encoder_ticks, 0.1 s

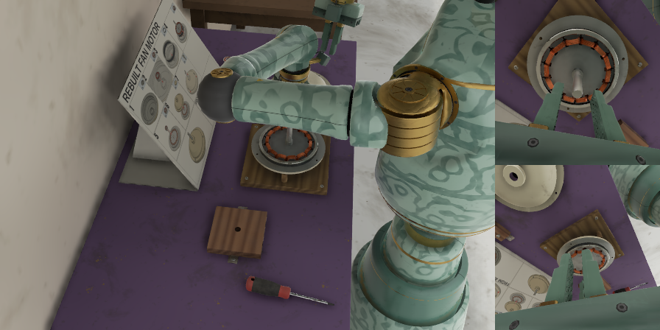R joints 57 42 -51 116 119 -116 3, 407 -138 223, -4 34 -94, -99 -15 -1, 13. L joints 88 24 -102 111 106 -94 -3, 380 58 151, 0 -1 -100, -87 50 0, 35. Torso joints 381. Base. Camera -168 938 1090, 42 -54 -73, -79 -61 0
2699,2525,1463,3366,3406,733,2080,13,3048,2317,890,3309,3259,983,2016,35,381,0,0,2048

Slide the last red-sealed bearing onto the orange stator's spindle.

2699,2525,1463,3366,3406,733,2080,13,3093,2321,902,3327,3318,963,2027,35,381,0,0,2048
